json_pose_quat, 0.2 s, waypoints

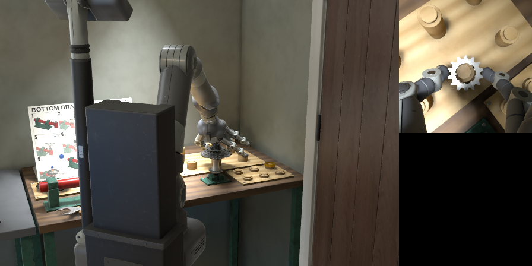R 727 80 66, 50 3 -86, 11 -99 3, 55, tips 0 -40 175, 30 124 157, 0 39 180, -30 125 157. Base. Camera -1137 -600 683, 89 36 -26, 37 -93 -1
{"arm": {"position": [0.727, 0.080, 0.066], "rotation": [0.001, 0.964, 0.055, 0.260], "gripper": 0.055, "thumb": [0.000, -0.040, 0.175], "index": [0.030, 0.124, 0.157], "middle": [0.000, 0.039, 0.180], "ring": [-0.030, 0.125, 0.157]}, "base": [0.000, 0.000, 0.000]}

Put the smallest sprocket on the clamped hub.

{"arm": {"position": [0.710, 0.074, 0.092], "rotation": [-0.004, 0.963, 0.072, 0.261], "gripper": 0.041, "thumb": [0.000, -0.033, 0.174], "middle": [0.000, 0.029, 0.178]}}
